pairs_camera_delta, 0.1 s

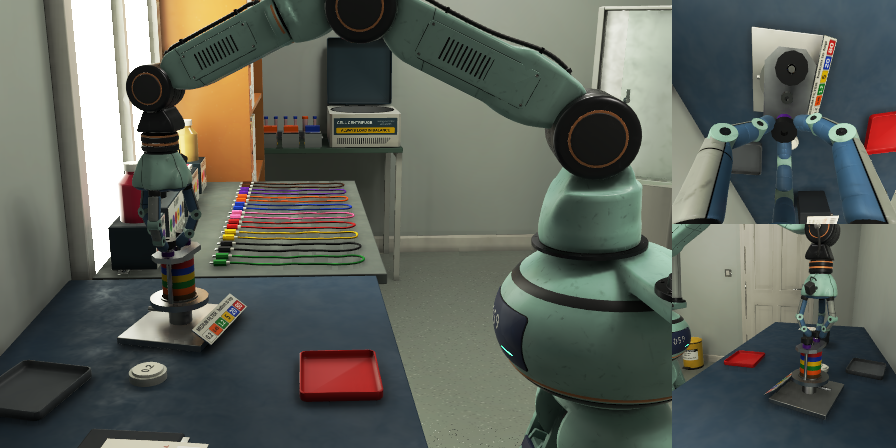R -281 27 1207, 0 96 27, 80 16 -58, 23, tips 0 -20 147, 18 10 147, -16 10 146. Base. Camera 516, 0 -96 -26

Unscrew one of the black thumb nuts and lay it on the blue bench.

position x=+0 y=-1 z=+0 rotation rx=+0.0 ry=+0.5 rz=+0.1 grip=-15 thumb thumb_x=+0 thumb_y=+6 thumb_z=-2 index index_x=-6 index_y=-5 index_z=-2 middle middle_x=+5 middle_y=-4 middle_z=-2 | base forward=+0 left=+0 turn_left=+0.0
